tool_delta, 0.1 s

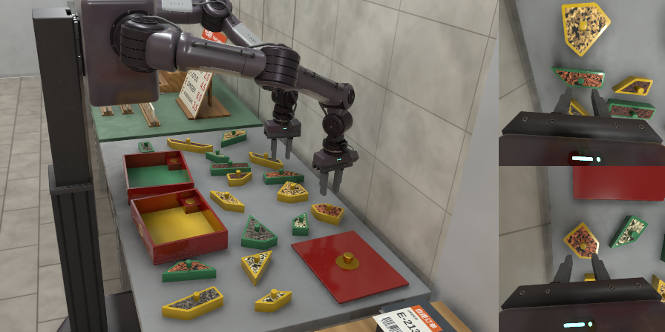R 261 707 1292, 0 100 0, -87 0 -49, 36. L 130 705 1508, 0 100 0, -97 0 -23, 36. Base. Camera 795, 2 44 90, 100 -4 0

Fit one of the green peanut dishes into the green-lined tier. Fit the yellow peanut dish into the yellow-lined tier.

R499500499500500500500 L499501500500500500500 B506496495
